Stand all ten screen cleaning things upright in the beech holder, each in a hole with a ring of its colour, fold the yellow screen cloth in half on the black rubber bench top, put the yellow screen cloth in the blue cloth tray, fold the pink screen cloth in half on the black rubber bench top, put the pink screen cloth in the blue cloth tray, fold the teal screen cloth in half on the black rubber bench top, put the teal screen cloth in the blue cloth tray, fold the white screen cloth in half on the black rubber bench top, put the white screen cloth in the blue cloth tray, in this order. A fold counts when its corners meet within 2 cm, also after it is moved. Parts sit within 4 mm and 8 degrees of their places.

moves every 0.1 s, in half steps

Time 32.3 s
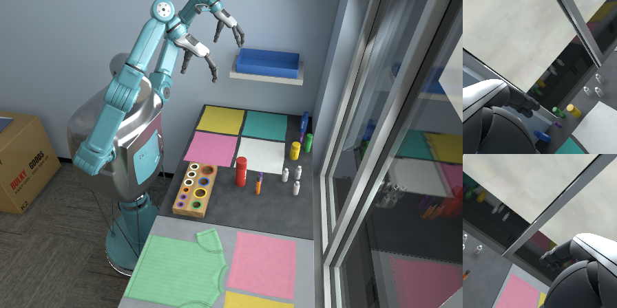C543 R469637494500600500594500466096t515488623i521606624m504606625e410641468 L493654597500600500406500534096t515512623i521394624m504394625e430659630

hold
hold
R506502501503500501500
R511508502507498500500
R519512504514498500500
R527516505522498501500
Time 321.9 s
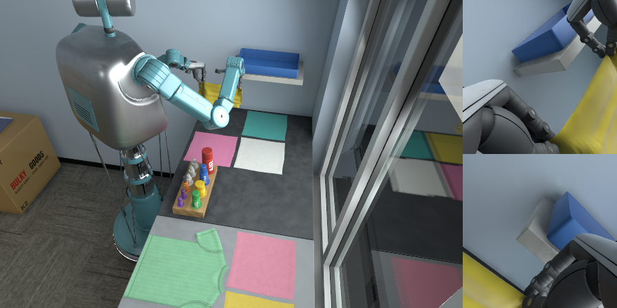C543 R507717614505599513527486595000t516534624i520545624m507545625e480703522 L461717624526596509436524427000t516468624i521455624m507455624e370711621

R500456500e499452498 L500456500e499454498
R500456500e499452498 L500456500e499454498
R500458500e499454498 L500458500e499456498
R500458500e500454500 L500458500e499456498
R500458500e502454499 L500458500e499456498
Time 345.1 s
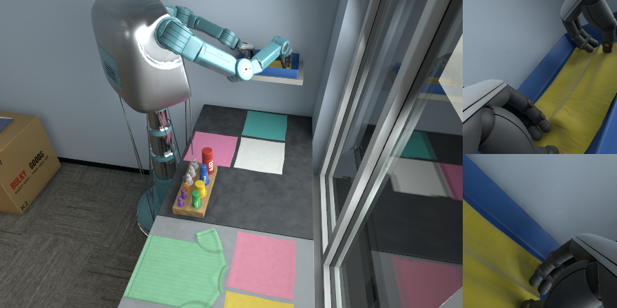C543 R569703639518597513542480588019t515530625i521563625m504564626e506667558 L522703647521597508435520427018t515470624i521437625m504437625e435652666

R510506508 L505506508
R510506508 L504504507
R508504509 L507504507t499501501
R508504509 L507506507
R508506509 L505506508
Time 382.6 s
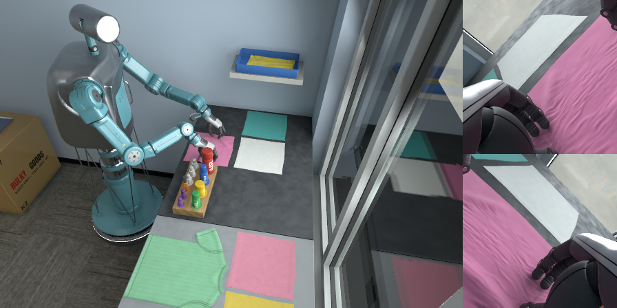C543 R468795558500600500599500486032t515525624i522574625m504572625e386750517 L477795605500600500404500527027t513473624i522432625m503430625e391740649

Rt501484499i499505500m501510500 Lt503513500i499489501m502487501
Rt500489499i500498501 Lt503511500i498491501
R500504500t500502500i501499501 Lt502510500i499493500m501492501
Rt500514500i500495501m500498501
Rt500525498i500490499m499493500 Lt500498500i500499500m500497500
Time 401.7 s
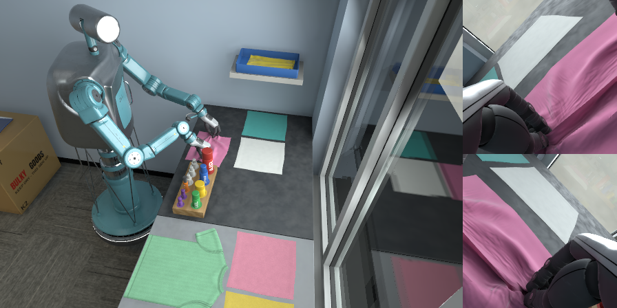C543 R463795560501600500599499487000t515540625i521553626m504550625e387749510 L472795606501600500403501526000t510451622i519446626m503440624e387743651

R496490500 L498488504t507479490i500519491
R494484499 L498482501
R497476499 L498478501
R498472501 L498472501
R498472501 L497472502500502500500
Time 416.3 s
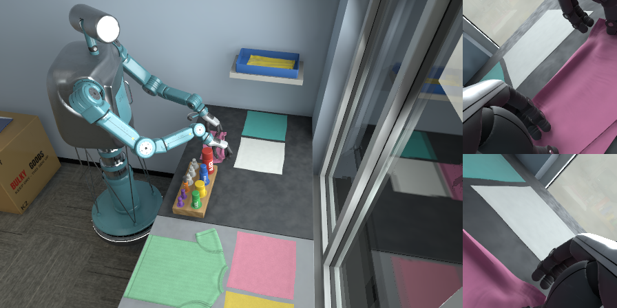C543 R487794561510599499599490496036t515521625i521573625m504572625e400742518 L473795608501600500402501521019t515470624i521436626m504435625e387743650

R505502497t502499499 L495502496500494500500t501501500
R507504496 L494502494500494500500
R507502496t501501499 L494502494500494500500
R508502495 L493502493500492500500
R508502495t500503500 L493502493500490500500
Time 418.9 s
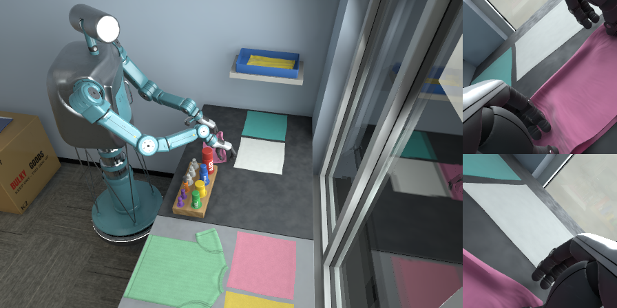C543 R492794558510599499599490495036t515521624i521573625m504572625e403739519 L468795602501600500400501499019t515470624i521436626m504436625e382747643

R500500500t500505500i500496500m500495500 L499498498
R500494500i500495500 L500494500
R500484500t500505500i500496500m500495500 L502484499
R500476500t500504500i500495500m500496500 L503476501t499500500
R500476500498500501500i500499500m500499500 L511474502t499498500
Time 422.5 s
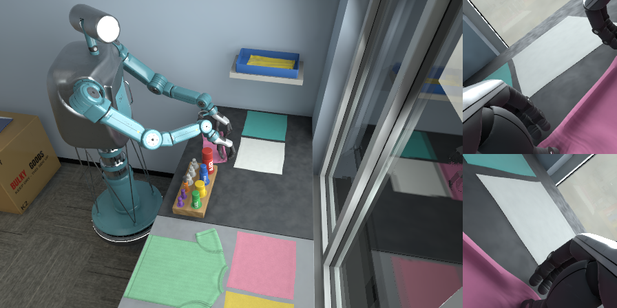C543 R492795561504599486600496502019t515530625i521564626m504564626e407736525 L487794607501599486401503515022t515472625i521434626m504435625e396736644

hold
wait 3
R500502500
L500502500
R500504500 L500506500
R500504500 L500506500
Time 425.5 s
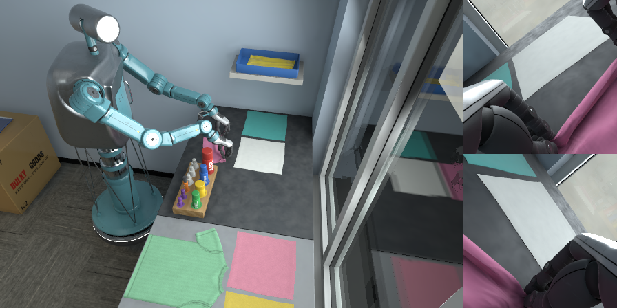C543 R492795561504599487600496502000t514538625i521548625m505548625e407736525 L487795607502599486401504515000t515465624i521453625m504452624e396736643

Rm500491495 Lm501508496
R497506499 Lt503471488
Li498518491m500508496
R496508498498500501500 L498506501
hold
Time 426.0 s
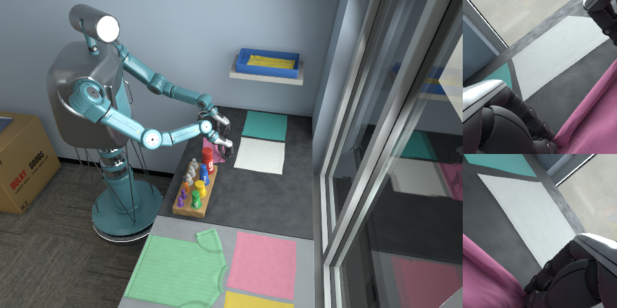C543 R492795561505599486600496502000t514538625i521548625m503547625e407736525 L487795607502599486401504515000t515465624i521453625m504452624e396736643

hold
hold
hold
L498508501
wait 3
L498506501
hold
hold
R496504498 L498504501
R496502498 L498502501
R496496498 L497496502
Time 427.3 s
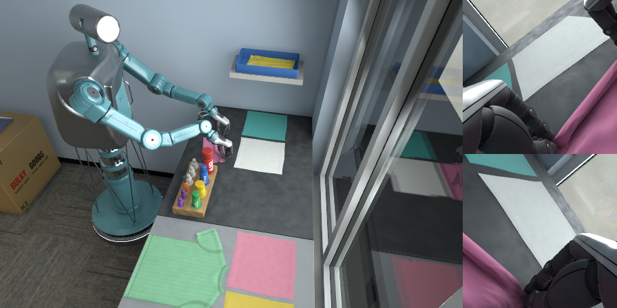C543 R492795561504599486600496502000t514538625i521548625m503547625e406736525 L487795607501599486401503515000t515465624i521453625m503453624e396736643

R497490499 L497490502
R497482499 L496482500t503474490i498517492m501506497
R497474499 L496476500t502482494i499512495m501504498
R494470499500498500500 L493470500t501486496i499509496m501502499
R490468499 L490468499499498498500t501485495m501503499
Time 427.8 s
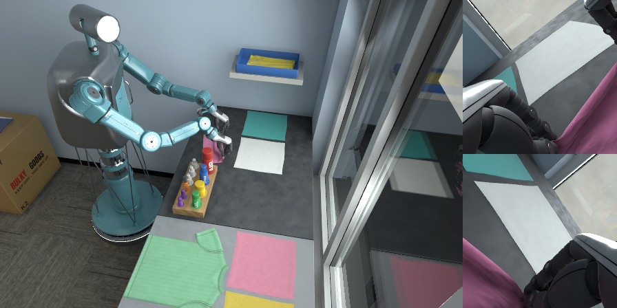C543 R491790561504599486600496503000t514539625i521548625m503547625e406737523 L486790607501599486401503515000t516465625i523453625m503453624e395737646

R486464500501498497500 L483466499
R483462499500498496500 L478464499498498497500t501484495
R482462497500498496500 L477462498
R480464498501496497500 L476462499500498496500e487508527
R482462497501496497500 L476462499500498496500e492502536
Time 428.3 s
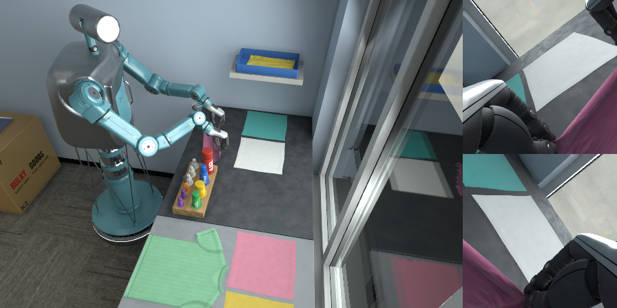C543 R486779560508599487600493506000t514539625i521548625m503547625e403739517 L480779606506599486401507513000t515466625i521453624m504453625e390741651

R480464498500496496500 L476464499500498496500e495498536
R480464498500498496500 L476462499e494498528
R480464498500498496500 L475462497498498497500e490502518
R480462498500496496500 L476464499498498497500
R480464498i497482491 L476464499500498496500
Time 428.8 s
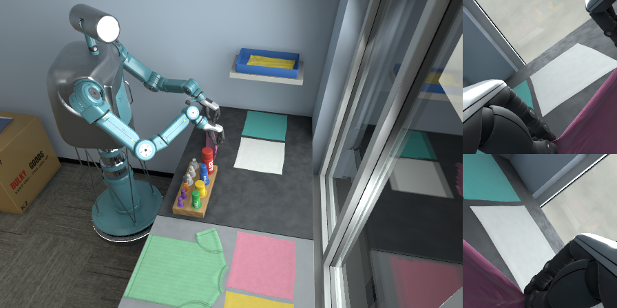C543 R481769560513598487599488509000t514539625i521547625m503547625e401740512 L474769606510598485401511511000t515466625i521453624m504453625e388741657

R482466497501498497500 L476466499
R483468496501498497500 L478470499500500496500
R485472498501496497500 L483474499
R488476500 L486478500499498498500
R490482499499498498500 L488482500
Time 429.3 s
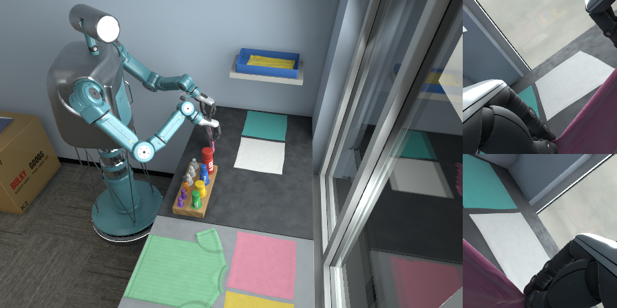C543 R477762559515598488598486511000t514539625i522547625m503547625e400740509 L469762605513598485401514510000t515466625i521453624m504453625e386742659

R493486500 L490486499
R496492500 L493490500499500498500
R497494499 L496494500
hold
hold
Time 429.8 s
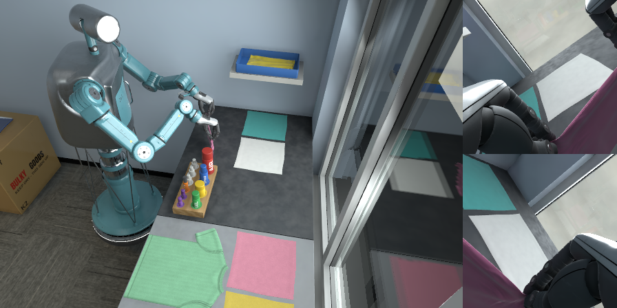C543 R476760559516598487598486511000t514539625i522547625m503547625e400740509 L468760605513598484402515509000t515466625i521453624m504453625e385742660

hold
hold
hold
hold
hold
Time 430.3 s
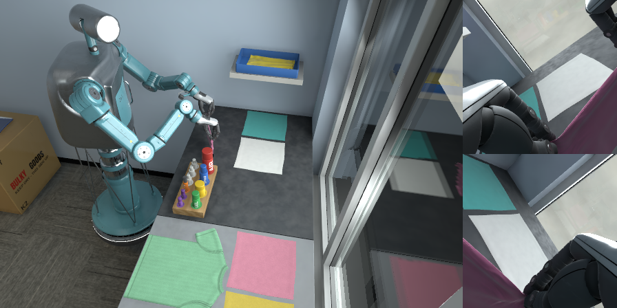C543 R476760559516598487598486511000t514539625i522547625m503547625e400740509 L468760605513598484402515509000t515466625i521453624m504453625e385742660

hold
hold
hold
hold
hold
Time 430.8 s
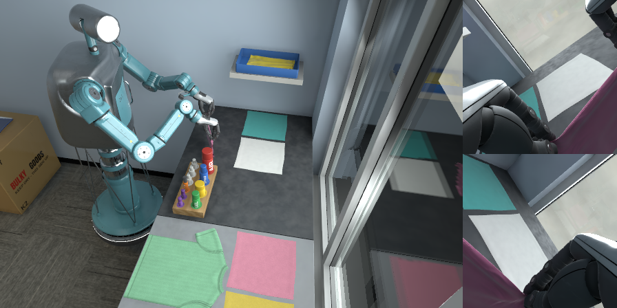C543 R476760559516598487598486511000t514539625i522547625m503547625e400740509 L468760605513598484402515509000t515466625i521453624m504453625e385742660

hold
hold
hold
hold
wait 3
R500498500 L500498500
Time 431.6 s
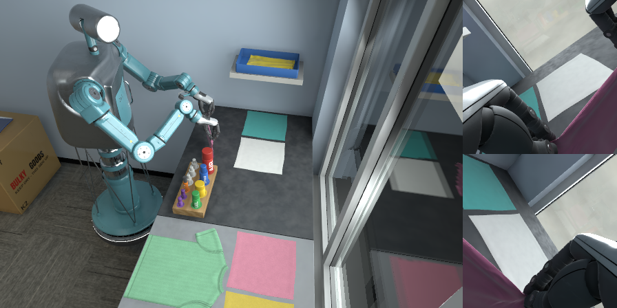C543 R476760559516598487598486511000t514539625i522547625m503547625e400740509 L468760605513598484402515509000t515466625i521453624m504453625e385742660

R500492500501500497500e497494499 L500490500e500494496
R500480500e493486504 L500480500e496484490
R500470500e489476512 L500470500502500499500e493474488
R500462500e488466515 L500462500e491464489
R500454500e488460515 L500454500e493458488
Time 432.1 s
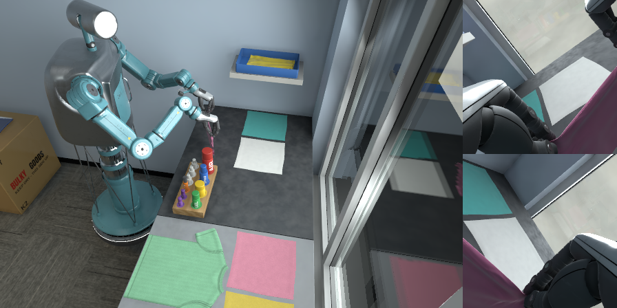C543 R476754559517598488598485511000t514539625i522547625m503547625e399736511 L468754605514598485402515509000t515466625i521453624m504453625e384737658

R499446498e492456514 L500446500e495454489
R500448500e493456511 L500448500e495454492
R500452500e493456511 L500452500e496454493
R500456500e492458510 L500456500e494456494
R500460500e491458508 L500460500e492458495
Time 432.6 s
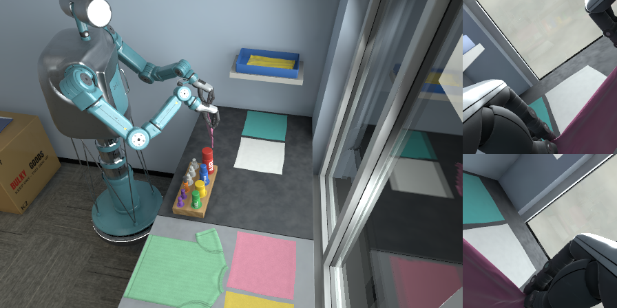C543 R476740559517598488598485511000t514539625i522547625m503547625e397724514 L468740605514598485402515509000t515466625i521453624m504453625e383725655

R500460500e493458507 L500460500e492458495
R500458500e494458506 L500458500e494458494
R500458500e494458506 L500458500e494458494
R500462500e493458507 L500460500e494458494
R500460500e493458507 L500458500e495456496
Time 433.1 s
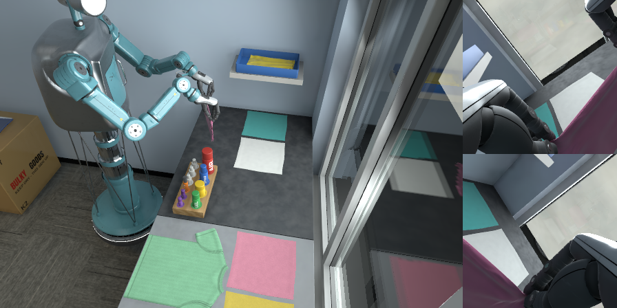C543 R476729559517598488598485511000t514539625i522547625m503547625e395713516 L468729605514598485402515509000t515466625i521453624m504453625e382714653

R500456500e495456508 L500458500e495456496
R500456500e495456508 L500456500e495456496
R500458500e494456506 L500456500e495456496
R499458498e494458506 L500458500e495456496
R500458500e494458506 L500460500e495458496
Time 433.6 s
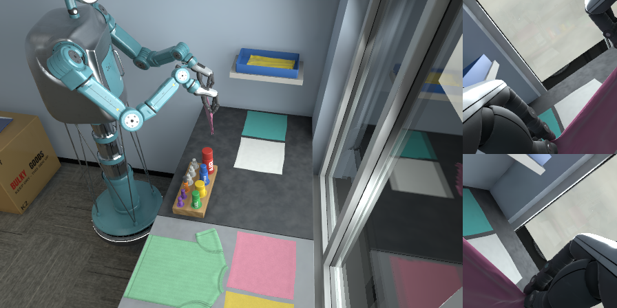C543 R476718559517598488598485511000t514539625i522547625m503547625e393701517 L468718605514598485402515509000t515466625i521453624m504453625e381702652

R500460500e495458508 L501460502e497458495
R500460500e495458508 L501460502e496458493
R500458500e494458509 L500458500e496458493
R500458500e495458510 L499456498e496458493
R500462500e495460510 L500460500e496458493
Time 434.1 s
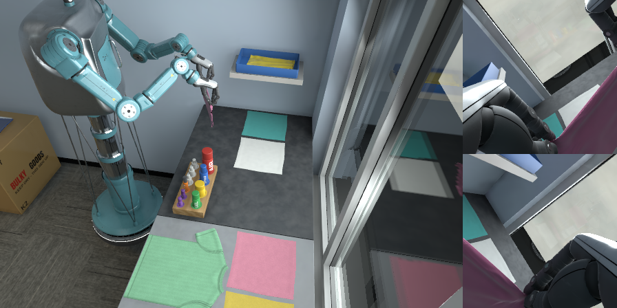C543 R476707559517598488598485511000t514539625i522547625m503547625e392691519 L468707605514598485402515509000t515466625i521453624m504453625e380691651

R500468500e492462510 L500468500e494462494
R500478500e492470510 L500480500e492470495
R500488500e494486509 L500490500e494486494
Re497498507
L500498500
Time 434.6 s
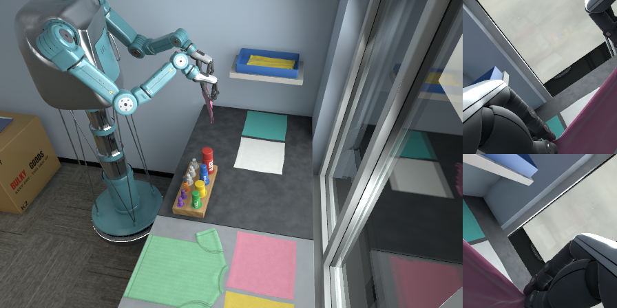C543 R476702559517598488598485511000t514539625i522547625m503547625e390685521 L468703605514598485402515509000t515466625i521453624m504453625e378685649

hold
hold
hold
hold
R502496499 L500496500
R501492497500498500500e510494486 L499492498500498500500e507494507
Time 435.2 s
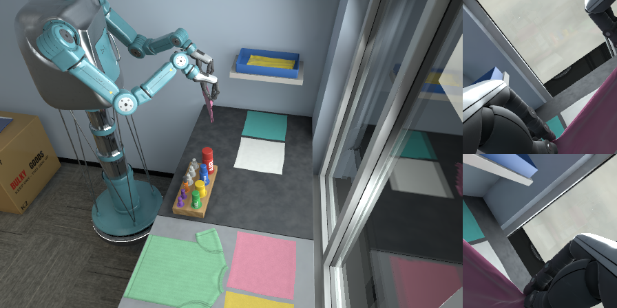C543 R476702559517598488598485512000t514539625i522547625m503547625e390685521 L468702605514598485402515509000t515466625i521453625m504453625e378685649

R502486496500496500500e515490479 L500484496498496501500e509490511
R503478493500494500500e516486476 L498478494497494499500e511490510
R505470492499494498500e520482471 L499470491499494498500e515486509
R505464492499492498500e522478464 L497464488499492498500e521482510
R506454491499488498500e526472462 L497456483499490498500e525476510
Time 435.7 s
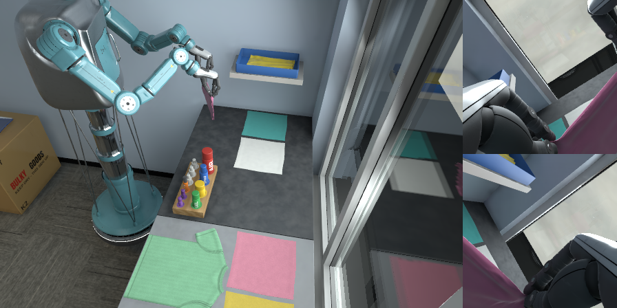C543 R477695558519598488597484518000t514539625i522547625m503547625e394681515 L467695603516597484401517503000t515466625i521453625m504453625e382682652

R507448489499486498500e525472468 L497448483498488497500e529472508
R509440485500486496500 L497438481498488497500e535464506
R509434485500484496500 L495434477498486497500e541456505
R511428484500484496500 L494428475498484497500e543454497
R511428484500482496500 L494430475496484498500e538460481
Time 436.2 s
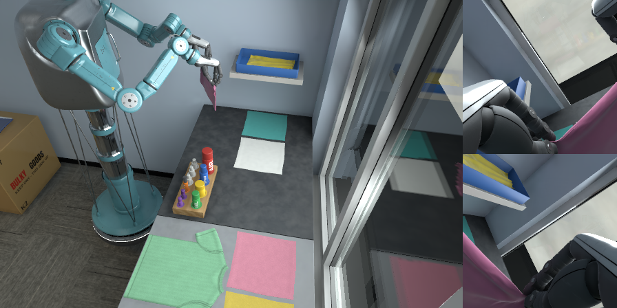C543 R480678554524597490593480531000t514539625i522547625m503547625e401674508 L467678597521597485403520490000t515466625i521453624m504453625e391672653

R513432480500482496500 L495432470496484498500e537458476
R514440474498482497500 L494440464498482497500e535458469
R520452468500480496500 L492452453497480495500e528466454
R525464461500478496500 L491464444497480495500
R530476455500478496500 L490476435497480495500
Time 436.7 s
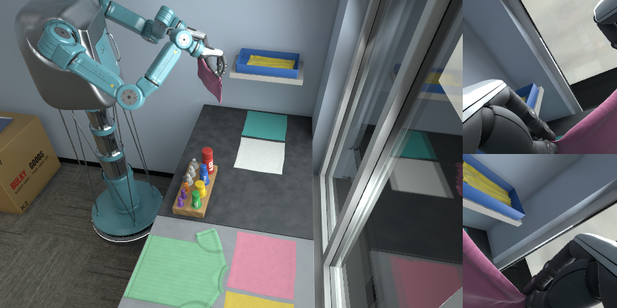C543 R485666547528596494586478546000t514539625i522547624m503547625e405666502 L465666587527595486406523475000t515466625i521453624m504453625e399663643

R532484454498480494500 L487484430498480497500e516466440
R530490455498480494500 L487488435498482497500e518458451
R526488460498482494500 L490488443497484495500t502483495i499510496e514460455
R522490467500484496500 L492492450497486495500t502480493i499511495m501504498e511464458
R520492471500488496500 L492492458498488497500t501484495i499509496m501503498e509464466
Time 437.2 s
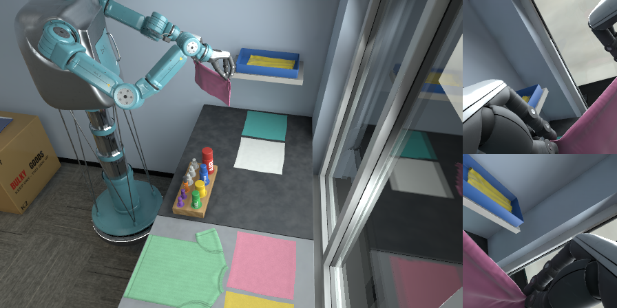C543 R493662537533594498576474560000t513539625i522546624m503547625e406661495 L463662571533594489412526460000t516465625i523453625m504453625e403654630

R517496478501490497500 L493494467499490498500e506470472
R513496483499492498500 L496494474499492498500i495507497e503478475
R507498489 L497496483i496509496e502484485
R505498492499498498500 L499498491500498500500e503486493
L500500496e502492496
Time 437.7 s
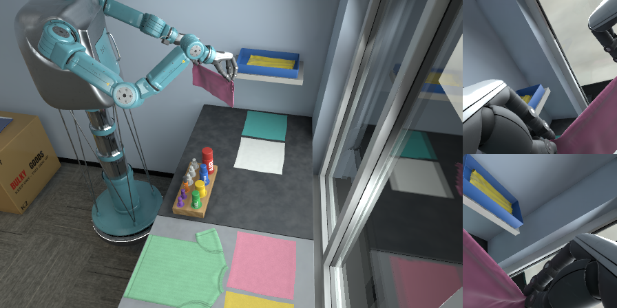C543 R496661533535594500571473565000t513539625i522546624m503547625e406659493 L462661565535593490415526454000t515464625i521451625m504453624e405648624

R502500499500498500500 Le502498499
hold
hold
hold
hold
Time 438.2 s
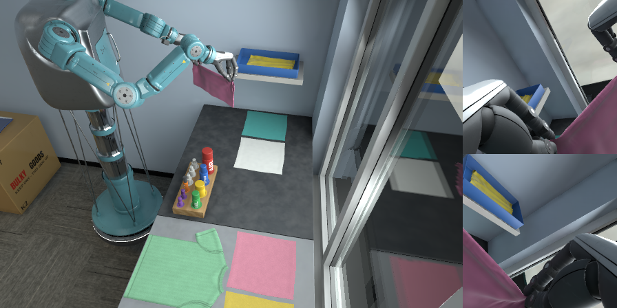C543 R496661533535594500571474565000t513539625i522546624m503547625e407659493 L462661565534593490415526454000t515464625i521451625m504453624e405648624

hold
R500500500
hold
hold
hold
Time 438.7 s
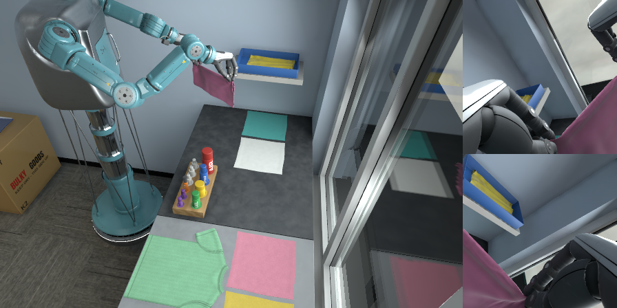C543 R496661533535594500571474565000t513539625i522546624m503547625e407659493 L462661565534593490415526454000t515464625i521451625m504453624e405648624

hold
hold
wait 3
B501500501
B506498507
B516495519
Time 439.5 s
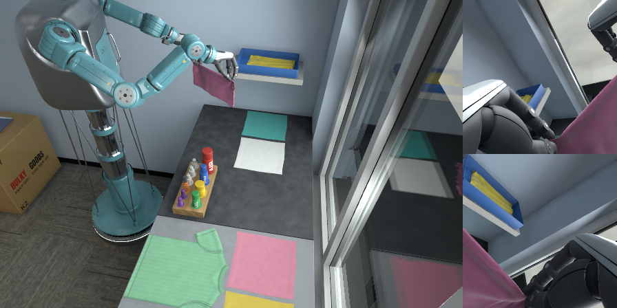C543 R496661533535594500571473566000t513539625i522546624m503547625e408659494 L463661565535593490415526454000t515464625i521451625m504453624e405648624

B527491533
B538488545
B548486555
B555484563
B559483569
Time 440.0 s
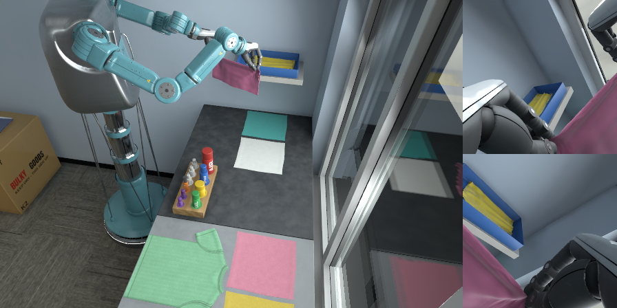C543 R525661560534594507557473577000t513539625i522546624m503547625e445659505 L486661585536593497425527439000t515464625i521451625m504453624e419648633

B561483572
B561484572
B559484569
B554485564
B547486557
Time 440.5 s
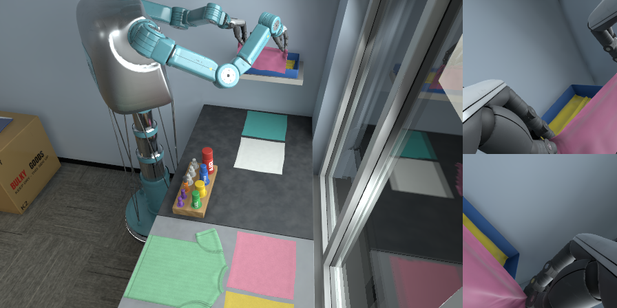C543 R555661603532594514537474589000t512539625i521545624m503548625e494659533 L511661618535593505442526423000t515464625i521451625m504453624e435648649

B539488547
B529491535
B518495522
B507498509
hold
